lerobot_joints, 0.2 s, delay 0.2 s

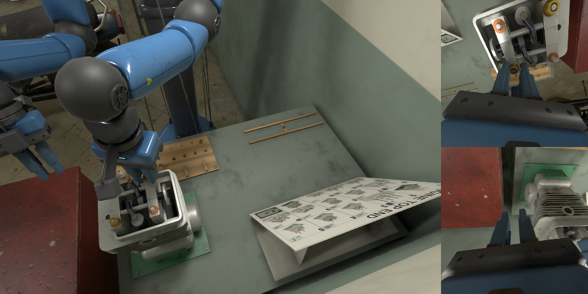R joints 12 6 113 14 -98 -31, 527 -258 275, 39 16 -91, -39 92 0, 20. L joints -28 38 72 0 -110 -170, 581 -45 302, 0 0 -100, -30 -95 0, 21. Torso joints 817. Base. Camera 803 73 714, -54 9 -84, 15 99 1
{"right_j1.pos": 12.2, "right_j2.pos": 5.8, "right_j3.pos": 113.3, "right_j4.pos": 14.1, "right_j5.pos": -98.2, "right_j6.pos": -30.7, "right_grip.pos": 21, "left_j1.pos": -27.5, "left_j2.pos": 38.3, "left_j3.pos": 71.9, "left_j4.pos": 0.0, "left_j5.pos": -110.2, "left_j6.pos": -170.0, "left_grip.pos": 23, "t1.pos": 816.6, "forward.pos": 0.0, "left.pos": 0.0, "turn_left.pos": 0.0}

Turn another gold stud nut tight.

{"right_j1.pos": 12.3, "right_j2.pos": 5.8, "right_j3.pos": 113.3, "right_j4.pos": 14.1, "right_j5.pos": -98.2, "right_j6.pos": -30.7, "right_grip.pos": 21, "left_j1.pos": -27.6, "left_j2.pos": 38.3, "left_j3.pos": 71.9, "left_j4.pos": 0.0, "left_j5.pos": -110.2, "left_j6.pos": -141.4, "left_grip.pos": 21, "t1.pos": 816.6, "forward.pos": 0.0, "left.pos": -0.1, "turn_left.pos": 0.0}
